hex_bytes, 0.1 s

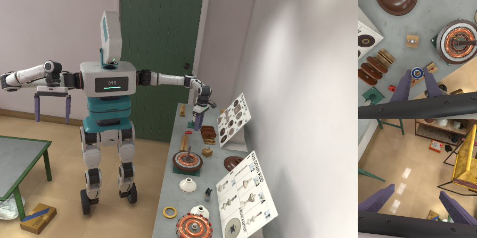R -544 704 1137, 5 91 -41, -100 2 -7, 128. L 219 852 1455, -1 100 0, -55 0 -83, 34. Base. Camera 1024, 5 48 87, 99 -11 0

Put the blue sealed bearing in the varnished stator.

8008008008008008000008629287DE7FE808834D72800800800
